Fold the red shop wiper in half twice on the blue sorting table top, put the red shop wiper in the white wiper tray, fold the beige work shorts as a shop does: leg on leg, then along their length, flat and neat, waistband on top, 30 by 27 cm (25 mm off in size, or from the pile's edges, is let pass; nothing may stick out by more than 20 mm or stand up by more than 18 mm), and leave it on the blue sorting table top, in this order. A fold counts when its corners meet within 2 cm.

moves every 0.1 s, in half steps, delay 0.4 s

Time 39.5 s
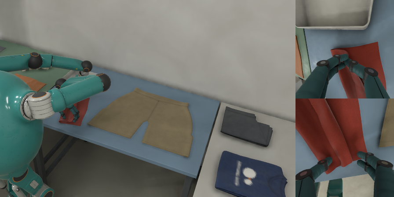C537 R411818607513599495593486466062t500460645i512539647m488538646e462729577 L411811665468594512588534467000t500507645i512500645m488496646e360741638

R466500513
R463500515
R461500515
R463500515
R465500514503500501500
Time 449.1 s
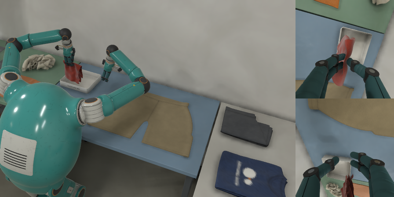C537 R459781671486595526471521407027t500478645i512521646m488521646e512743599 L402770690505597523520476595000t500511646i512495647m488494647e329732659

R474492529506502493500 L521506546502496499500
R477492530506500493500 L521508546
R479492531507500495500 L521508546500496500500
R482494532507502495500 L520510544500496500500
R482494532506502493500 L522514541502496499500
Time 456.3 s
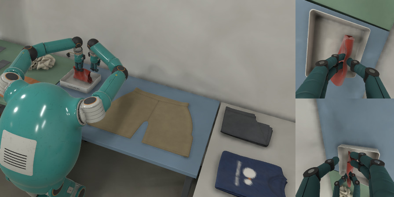C537 R441782700504591541472540413027t500478645i512521646m488521646e483740617 L411796714503597522516477596000t500511646i512495647m488494647e345745662

L495510487500502500500
L496512489
L496512489500502500500
L496510489500502500500
L496512489500502500500
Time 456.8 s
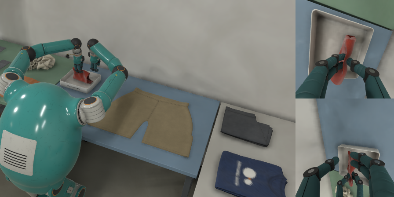C537 R441782700504591541472540413027t500478645i512521646m488521646e483740617 L409799711504597522518477596000t500511646i512495647m488494647e342746661

L495514491
L497514491500502500500e491498499
L497512491
L497510491500502500500
L495514491
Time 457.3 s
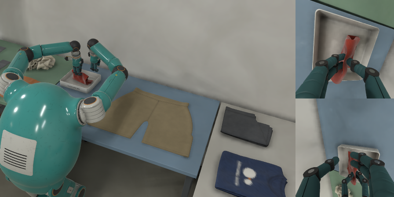C537 R441782700504591541472540413027t500478645i512521646m488521646e483740617 L409802708505597522520477595000t500511646i512495647m488494647e339748661

L498512494
L498510494500502500500
L500508496
L499506498
L499504498
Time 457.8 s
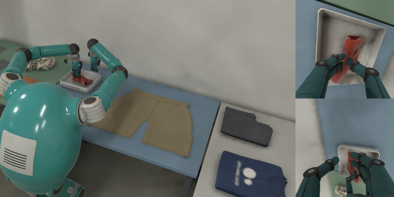C537 R441782700504591541472540413027t500478645i512521646m488521646e483740617 L407805706505597522521477595000t500511646i512495647m488494647e337748661

hold
hold
L499502498
L499504496
L500506494497502499500
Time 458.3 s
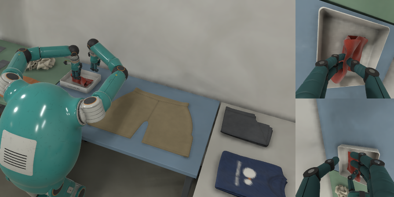C537 R441782700504591541472540413027t500478645i512521646m488521646e483740617 L407807705505597522522477595000t500511646i512495647m488494647e336749661

L500508494
L497512492498504501500
L497512492
L497512492498502501500
L497514492498502501500
L498514494498504501500
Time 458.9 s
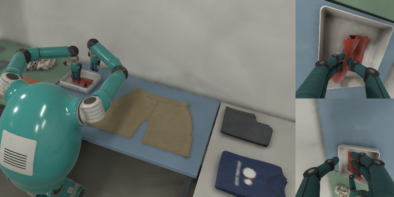C537 R441782700504591541472540413027t500478645i512521646m488521646e483740617 L407808704506598521523478595000t500511646i512495647m488494647e335750661

L498512494498504501500
L498512494498504501500
L499512496
L499510498500502500500
L499506498
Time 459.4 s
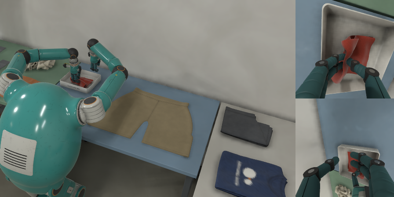C537 R441782700504591541472540413027t500478645i512521646m488521646e483740617 L406812702506598519526480594000t500511646i512495647m488494647e335752660

L499504498
hold
hold
hold
L501498504t500487494i500510495m500509495
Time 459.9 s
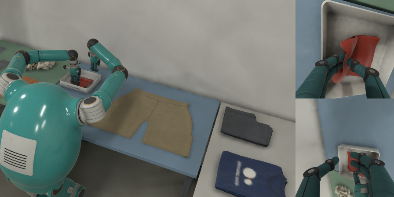C537 R441782700504591541472540413027t500478645i512521646m488521646e483740617 L406815701506598519528481594000t500511646i512495647m488494647e334753660

L502498506497500499500t500497497i500498498m500498498
L502496506t500509499i500486499m500486499
L502496506t500514500i500482500m500483500
L502496506t500515500i500482500m500483500
L501496504t500508500i500490500m500491500
L501496504
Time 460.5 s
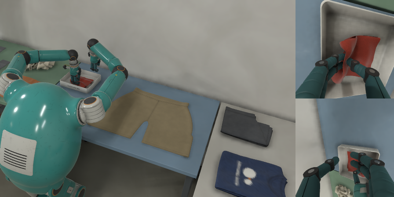C537 R441782700504591541472540413027t500478645i512521646m488521646e483740617 L406814702506598517528482594003t500512645i512492646m488491646e335753660

L501496504
L501496504
L500496504
L500496504
hold
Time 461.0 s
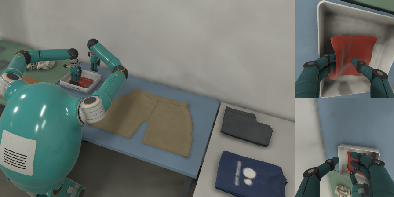C537 R441782700504591541472540413027t500478645i512521646m488521646e483740617 L407813703506598517528482594032t500525645i512476646m488476646e336752661

hold
hold
hold
R499504496 L500496500
R497506492 L499492498501502502500
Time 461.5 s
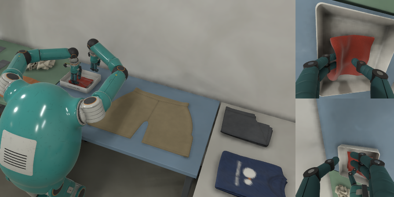C537 R441782700504591541472540413027t500478645i512521646m488521646e483740617 L407813704506598517528482594032t500525645i512476646m488476646e336752661

R496508489 L499486498
R494510485 L499482496503500501500
R494514483 L496478495
R493516481 L496476495
R492516477498500501500 L498474494500502500500
R492514477496500500500e508498497 L498472494
R492512479 L496472495500502500500
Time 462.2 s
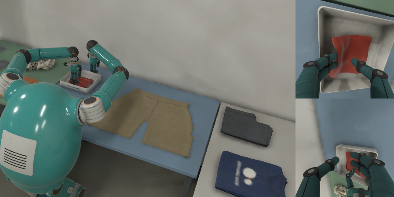C537 R439784697504591541472541413027t500478645i512521646m488521646e485742616 L406809703505598519529481594033t500525645i512476646m488476646e335750661

R494510483496500501500 L494474496
R494510485 L494474496497502499500
R495508487496500501500 L492476496497504497500
R496508489496500501500 L489476500499504496500
R497508491496500501500 L488476502499504496500
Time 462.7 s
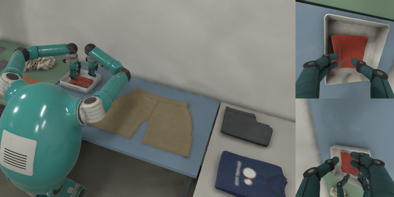C537 R437788691504592539472539412027t500478645i512521646m488521646e487743615 L405802701506598519530480593032t500525645i512476646m488476646e333747661

R497506492 L488478502499504496500
R498506494498500501500 L490480502
R499504496 L492486501499502498500
R499502498498500501500 L494492502499502498500
L496496501
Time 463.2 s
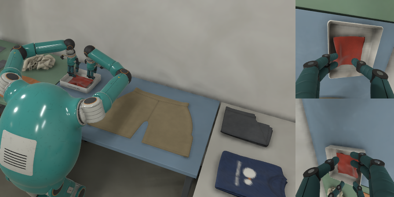C537 R436790688503593536472536411027t500478645i512521646m488521646e488744615 L403795701509598517533481593032t500525645i512476646m488476646e329744660

R500500500
hold
hold
E492502
E469505
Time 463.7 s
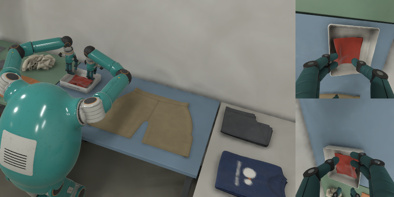C537 R436791687502594535472534410027t500478645i512521646m488521646e488744615 L401792701511598517534481592032t500525645i512476646m488476646e328743660

E436510
E403515
E382518
E378519
E391517
E419513
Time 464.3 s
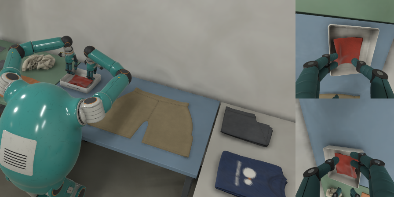C537 R436791687502594535472534410027t500478645i512521646m488521646e488744615 L401792701511598517534481592032t500525645i512476646m488476646e328743660

hold
hold
hold
hold
hold
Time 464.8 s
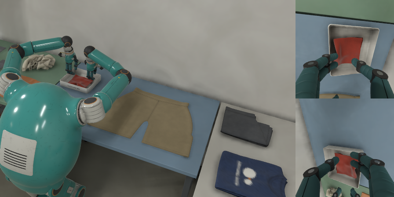C537 R436791687502594535472534410027t500478645i512521646m488521646e488744615 L401792701511598517534481592032t500525645i512476646m488476646e328743660

hold
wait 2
B500496497
B501491494
B501486490
L504500500 B501482487
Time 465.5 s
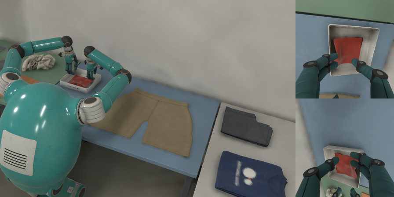C537 R436791687502594535472534410027t500478645i512521646m488521646e488744615 L401792701511598517534481592032t500525645i512476646m488476646e328743660

B502478484
B502474481
B502470478
B502468477
B502466476
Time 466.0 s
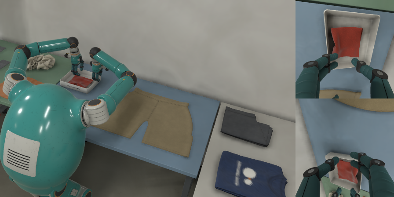C537 R450791683504594535468534412027t500478645i512521646m488521646e499744609 L415792699512598516537481591032t500525645i512476646m488476646e341743660

B502465474
B502464473
B503464474
B503464474
B502466475
